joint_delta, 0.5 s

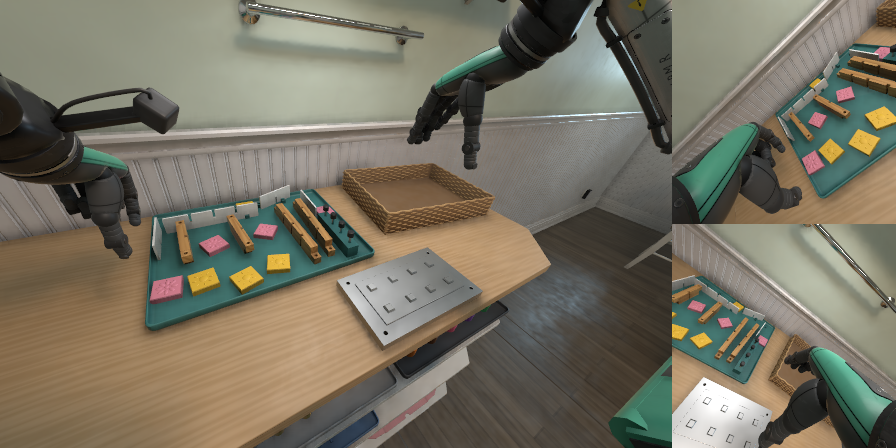R joints 92 78 -35 112 -94 102 -151, 444 -358 293, 0 0 -100, 100 0 0, 96, tips 15 -12 123, 21 106 124, 4 106 125, -13 107 122, -28 104 102. L joints 115 42 -84 112 71 -87 69, 525 82 179, 1 1 -100, -100 2 -1, 36, tips 15 -11 124, 15 -82 125, 6 -43 74, -10 -40 66, -22 -39 60. Torso joints 193. Base. Head -26 24. Camera 168 -40 398, 73 -39 -56, -43 -90 8

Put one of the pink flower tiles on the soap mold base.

R502499501499500502500500 L410492428459383611507501t500501500i500500500m500500500r500500499l500500499
